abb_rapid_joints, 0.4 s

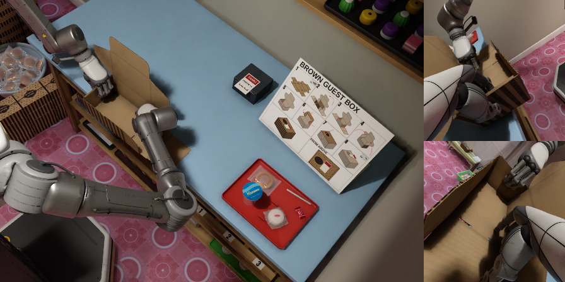R joints 42 45 -63 108 64 -46 -28, 574 -82 815, 18 2 -98, 4 100 3, 66, tips 9 -7 133, 17 103 136, 6 47 80, -11 43 71. L joints 89 55 -133 109 15 8 53, 523 141 862, 0 0 -100, -7 100 0, 2, tips 18 -46 133, 24 -64 133, 7 -63 136, -11 -65 130. Torso joints 771. Base. Camera 14 -765 2213, 42 29 -86, 67 -73 8
T_ROB_R: MoveAbsJ [42.0,44.9,-63.5,107.8,64.3,-45.8,-27.9], vmax, fine, tool0;
T_ROB_R: g_MoveTo 66.0;
T_ROB_R: Set_thumb [9.3,-7.0,132.8];
T_ROB_R: Set_index [16.6,103.5,136.4];
T_ROB_R: Set_middle [6.5,46.8,80.3];
T_ROB_R: Set_ring [-10.7,43.1,71.3];
T_ROB_L: MoveAbsJ [88.9,54.6,-133.2,108.9,15.4,8.1,52.5], vmax, fine, tool0;
T_ROB_L: g_MoveTo 1.9;
T_ROB_L: Set_thumb [17.8,-45.6,133.2];
T_ROB_L: Set_index [24.3,-64.4,132.8];
T_ROB_L: Set_middle [6.8,-63.0,136.0];
T_ROB_L: Set_ring [-10.8,-64.6,130.5];
Set_torso [771.5];
Set_base [0.0,0.0,0.0];

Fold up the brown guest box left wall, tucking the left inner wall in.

T_ROB_R: MoveAbsJ [42.0,44.5,-64.0,106.9,64.1,-46.1,-27.9], vmax, fine, tool0;
T_ROB_R: g_MoveTo 64.8;
T_ROB_R: Set_thumb [9.1,-5.3,133.5];
T_ROB_R: Set_index [18.4,105.0,136.2];
T_ROB_R: Set_middle [6.6,46.8,80.8];
T_ROB_R: Set_ring [-10.7,43.0,71.3];
T_ROB_L: MoveAbsJ [88.7,54.3,-133.1,108.5,15.6,8.0,52.6], vmax, fine, tool0;
T_ROB_L: g_MoveTo 0.2;
T_ROB_L: Set_thumb [9.8,-68.7,122.1];
T_ROB_L: Set_index [23.3,-61.8,132.0];
T_ROB_L: Set_middle [5.8,-48.9,130.0];
T_ROB_L: Set_ring [-10.8,-62.5,129.5];
Set_base [0.1,0.0,0.0];
